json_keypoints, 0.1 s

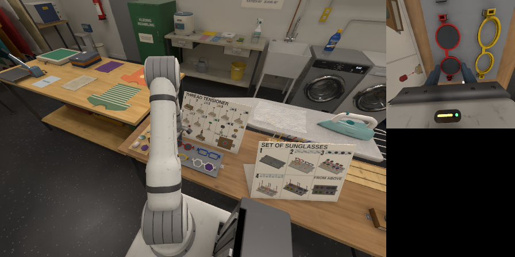R 258 -455 883, 0 0 -100, 4 100 0, 50. Base. Head -69 46. Camera -47 75 1633, 25 -65 -72, -93 -36 0
{"arm": {"points": [258.4, -455.2, 1002.7, 257.1, -490.1, 882.7, 259.6, -420.2, 882.7]}, "base": [0.0, 0.0, 0.000], "head": [-1.204, 0.803]}

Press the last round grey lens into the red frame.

{"arm": {"points": [259.2, -454.9, 1005.8, 257.8, -493.6, 885.8, 260.6, -415.8, 885.9]}}
